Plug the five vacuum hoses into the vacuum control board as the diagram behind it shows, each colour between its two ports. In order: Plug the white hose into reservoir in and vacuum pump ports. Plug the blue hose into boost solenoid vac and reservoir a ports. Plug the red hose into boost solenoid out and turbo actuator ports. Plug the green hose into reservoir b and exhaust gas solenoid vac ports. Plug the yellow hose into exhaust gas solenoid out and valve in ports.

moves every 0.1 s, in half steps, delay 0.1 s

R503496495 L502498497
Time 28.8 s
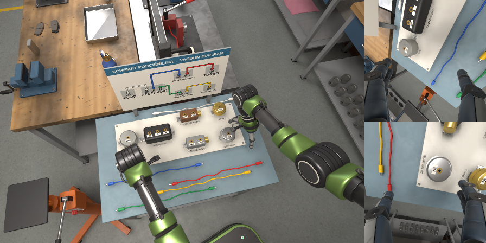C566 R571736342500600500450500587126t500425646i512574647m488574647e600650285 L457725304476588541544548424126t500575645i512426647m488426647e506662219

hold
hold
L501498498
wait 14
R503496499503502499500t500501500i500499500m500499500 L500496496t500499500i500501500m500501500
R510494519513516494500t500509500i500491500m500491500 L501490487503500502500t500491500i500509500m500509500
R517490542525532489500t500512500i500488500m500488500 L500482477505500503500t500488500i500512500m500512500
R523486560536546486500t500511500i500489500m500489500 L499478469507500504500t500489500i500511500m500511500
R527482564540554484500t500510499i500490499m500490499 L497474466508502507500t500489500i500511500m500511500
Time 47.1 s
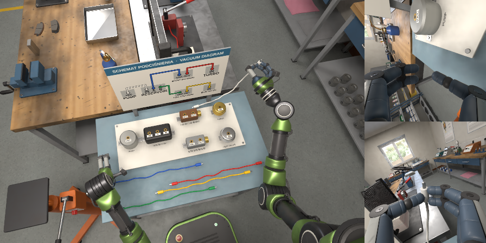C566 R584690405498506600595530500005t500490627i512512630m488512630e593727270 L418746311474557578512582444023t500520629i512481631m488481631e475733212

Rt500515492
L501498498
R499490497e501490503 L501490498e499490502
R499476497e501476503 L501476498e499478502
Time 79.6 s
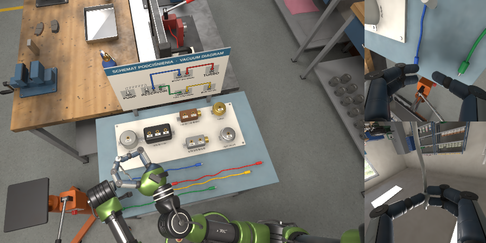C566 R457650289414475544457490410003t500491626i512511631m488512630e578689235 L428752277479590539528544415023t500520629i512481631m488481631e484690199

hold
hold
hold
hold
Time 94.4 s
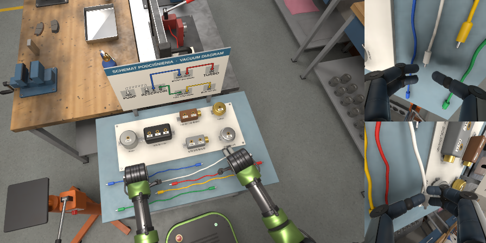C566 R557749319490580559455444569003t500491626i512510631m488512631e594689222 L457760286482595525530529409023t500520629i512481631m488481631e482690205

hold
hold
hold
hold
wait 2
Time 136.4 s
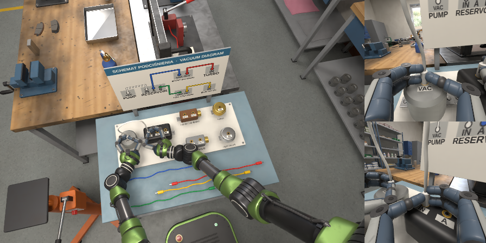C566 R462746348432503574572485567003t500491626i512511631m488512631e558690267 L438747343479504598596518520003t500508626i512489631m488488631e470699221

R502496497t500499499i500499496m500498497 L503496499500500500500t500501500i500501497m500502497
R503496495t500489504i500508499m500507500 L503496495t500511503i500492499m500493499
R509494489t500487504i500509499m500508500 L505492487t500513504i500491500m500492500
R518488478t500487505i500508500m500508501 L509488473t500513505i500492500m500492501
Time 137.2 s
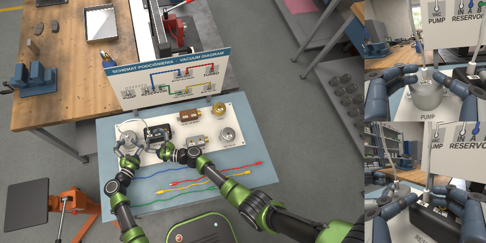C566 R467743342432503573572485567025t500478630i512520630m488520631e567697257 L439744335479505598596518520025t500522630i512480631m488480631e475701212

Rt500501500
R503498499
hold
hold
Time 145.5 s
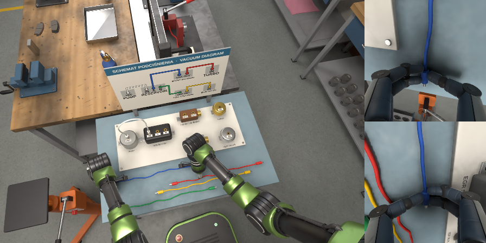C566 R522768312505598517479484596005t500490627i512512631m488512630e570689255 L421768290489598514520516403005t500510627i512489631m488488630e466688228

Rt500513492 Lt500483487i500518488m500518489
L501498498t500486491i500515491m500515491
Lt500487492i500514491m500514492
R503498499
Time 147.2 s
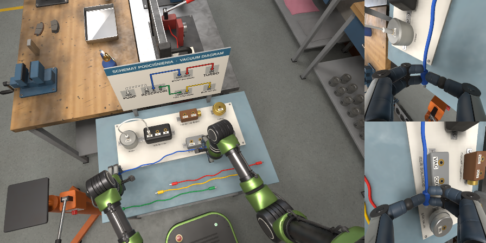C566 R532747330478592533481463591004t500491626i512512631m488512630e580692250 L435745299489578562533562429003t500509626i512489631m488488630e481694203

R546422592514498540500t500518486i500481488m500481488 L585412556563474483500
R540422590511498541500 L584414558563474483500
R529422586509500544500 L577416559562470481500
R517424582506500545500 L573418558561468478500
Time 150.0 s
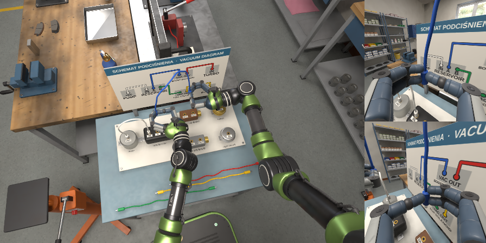C566 R510700375408510539538490592004t500491626i512512631m488512631e581678284 L476695349427504568568512572003t500509626i512489631m488488630e487692213

hold
hold
hold
L499500497
R499506497e499506506 L499508497e500510504
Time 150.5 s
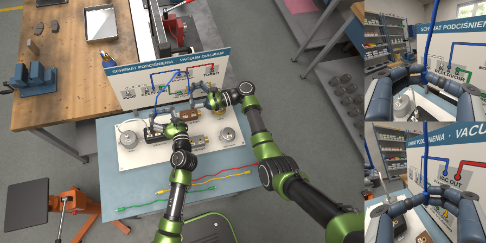C566 R509700374408510539538490592004t500491626i512512631m488512631e580678284 L476695349427504568568512572003t500509626i512489631m488488630e487692213

R499520497e499520506 L499522497e500522504
R499538497e499536506 L499538497e500538504
R499552497e499544506 L499552497e500548504
R499562497e498548508 L499562497e501552503
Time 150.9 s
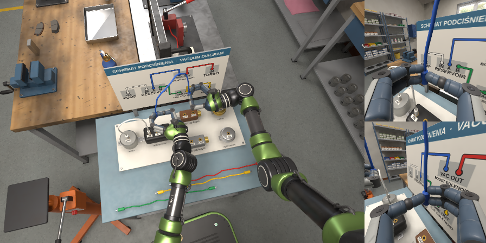C566 R509704374408510539538490592004t500491626i512512631m488512631e580681284 L475699349427504568568512573003t500509626i512489631m488488630e487695213

R499560497e499548506 L499562497e501554503
R499556497e499550506 L499558497e501554503
R500552496e499550506 L499554497e500554504
R500550496e500550504 L499550497e500554504
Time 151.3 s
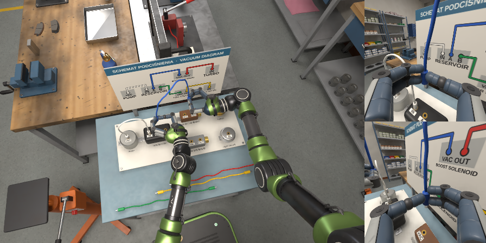C566 R509714374408510539538490592004t500491626i512512631m488512631e580689285 L475709349427504568568512573003t500509626i512489631m488488630e487704213

R500552496e500550504 L501552498e500552504
R499550497e499550506 L501550498e500552504
R499550497e499550506 L501550498e500552504
R499548497e499550506 L499550497e501554503
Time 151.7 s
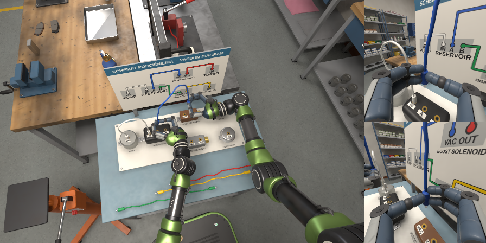C566 R509722374408510539538490592004t500491626i512512631m488512631e580698285 L476718349427504568568512573003t500509626i512489631m488488630e487712213

R499548497e500550504 L499550497e501554503
R499548497e500550504 L499550497e501554503
R499550497e499550506 L499550497e501554503
R501550498e499550506 L499550497e501554503
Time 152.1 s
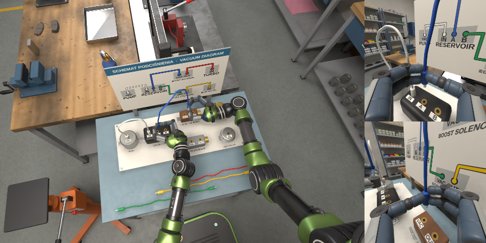C566 R509731374408510539538490592004t500491626i512512631m488512631e580706285 L475726349427504568568512572003t500509626i512489631m488488630e487721213

R501546498e500552504 L499546497e501554503
R501534498e501548503 L499534497e501550503
Re499532502 L499520497
hold
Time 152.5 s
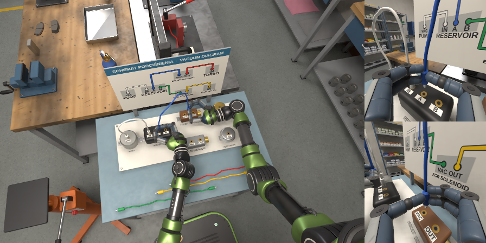C566 R509738374408510539538490592004t500491626i512512631m488512631e580715285 L475733349427504568568512573003t500509626i512489631m488488630e487729213

hold
hold
R486516496 L490516501499500497500
R476532498500498500500 L483530506500500496500
R473538498 L480536507
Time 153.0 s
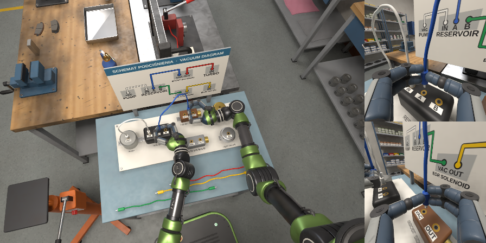C566 R509739374408510539538490592004t500491626i512512631m488512631e580717285 L475734349427504568568512572003t500509626i512489631m488488630e487731213

R479532500 L484532504500500496500
R489522498501500498500 L490520501
hold
L499504497
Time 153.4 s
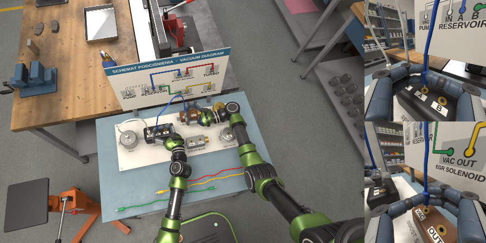C566 R505744375408510538537490592004t500491626i512512631m488512631e578715287 L472740350427506568568511573003t500509626i512489631m488488630e486731214

hold
hold
hold
hold
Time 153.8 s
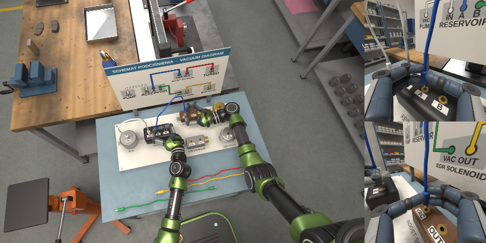C566 R505745375408510538537489592004t500491626i512512631m488512631e578715287 L472740350427506568568510572003t500509626i512489631m488488630e486731214

R502502497498500499500 L501502498502500501500
R502508497 L502508497
R501510498 L501510498
R498510499 L498512499
R496510500 L497510501499498502500
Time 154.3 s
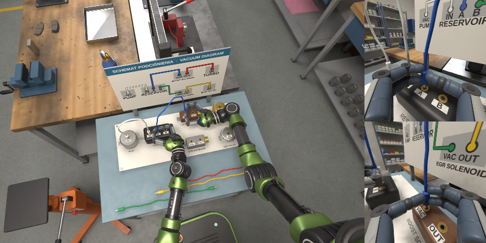C566 R505746374408511538537490592004t500491626i512512631m488512631e578714287 L473742350427506568568510573003t500509626i512489631m488488630e486731214

R497512498 L495510501
R497512498 L497510501
R499512497 L499512497500500500500
R502510497
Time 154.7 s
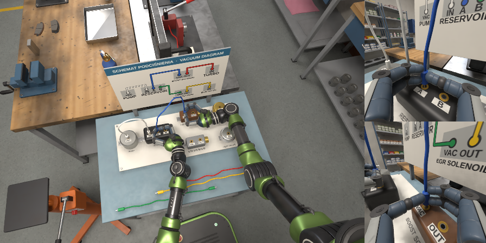C566 R505748375408511538537490592004t500491626i512512631m488512631e578713289 L472743350426506567567511573003t500509626i512489631m488488631e487731215

Lt500485490i500516490m500516491
Lt500483487i500517488m500517489
Lt500481486i500519487m500519488
hold
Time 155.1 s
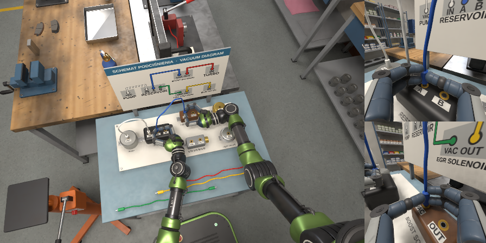C566 R505749375408511538537490592004t500491626i512512631m488512631e578713289 L472744350426505567568511573003t500509626i512489631m488488631e487731215

hold
hold
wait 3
R499508497 L499508497
R499512497 L499514497
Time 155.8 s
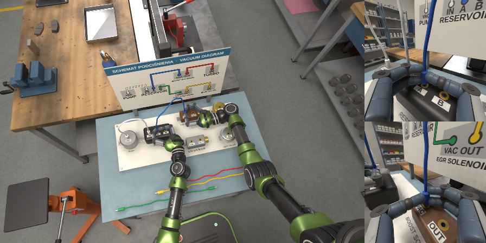C566 R505749375408511538537490592004t500491626i512512631m488512631e578713289 L472744350426505567568511573003t500509626i512489631m488488631e487731215

R500518496 L499518497
R502522497 L499520497
R502524497 L499520497
R501524498 L499522497
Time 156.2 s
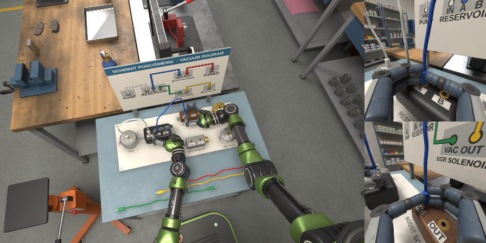C566 R505749375408510538537489592004t500491626i512512631m488512631e578712290 L472745350426505568568511573003t500509626i512489631m488488631e487731216

hold
R499516497 L499520497
hold
hold
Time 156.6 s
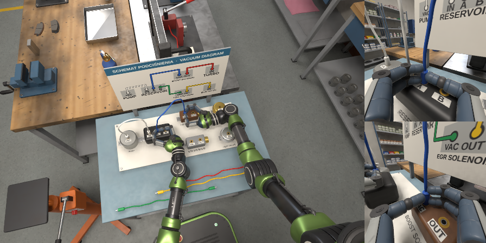C566 R505750375408510538537489592004t500491626i512512631m488512631e578711291 L472746350426505567568511573003t500509626i512489631m488488631e487731216

hold
R499508497t500517488i500483489m500483489 L499506497500500500500t500484488i500518488m500518489
R499500497500500500500t500506495i500493494m500492494 L499500497t500494495i500508493m500508494
R502498497t500493502i500503499m500503499 L501498498t500507502i500496498m500497499
R503496495t500488504i500507500m500507500 L502496497t500512504i500492500m500493500
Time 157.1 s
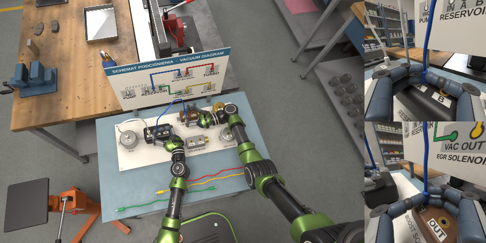C566 R505750375408511538537490592005t500491626i512512631m488512630e578712291 L472746350426505567568511573004t500509626i512488631m488488631e487731216

R512494491t500487504i500508500m500508500 L510492490t500513504i500491499m500492500
R522488485t500491503i500507501 L519486479i500492500
R548474477t500497501i500503500m500502500 L539474460t500503501i500497500m500498500
R565464468t500501500 L551466448t500499500i500500501
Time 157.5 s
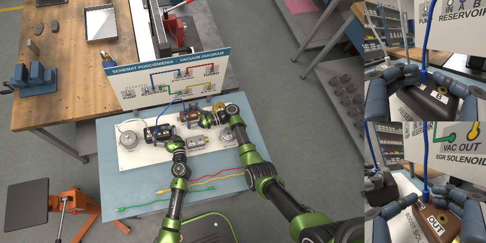C566 R507749374408511538537490592025t500478630i512520631m488520630e579714288 L474745349426505568568511573025t500522629i512479630m488480630e487731214

R557468473i500499500 L544470456
Lt500499500
L509494489i500501500
hold
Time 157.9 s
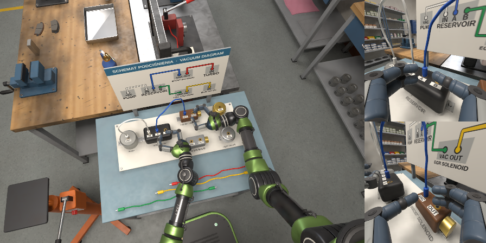C566 R515745370408510538537489592023t500479630i512520631m488520630e583719281 L480741343426505568568511573024t500521630i512480631m488480630e487732209

hold
hold
hold
hold
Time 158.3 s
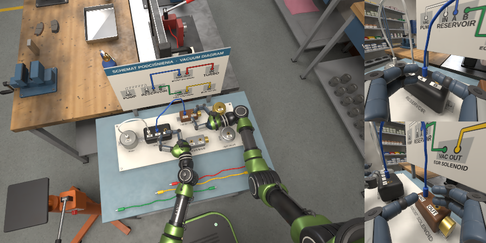C566 R515745371408510538537490592023t500479630i512519631m488520630e583719281 L480741343426505567568511573023t500521630i512480631m488480630e487732209

R502498497 L502496497
R502500497
hold
hold
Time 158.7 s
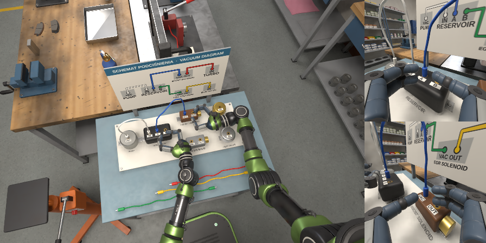C566 R516745370408510538537490592023t500479630i512519631m488520630e583719281 L481741343426505567568511573023t500521630i512480631m488480630e487732209

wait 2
R499492497 L499494497
R499480497e501482503 L499482497e501484503
R499466497e500466504 L499466497e501468503
R499450497e500450504 L499450497e501452503
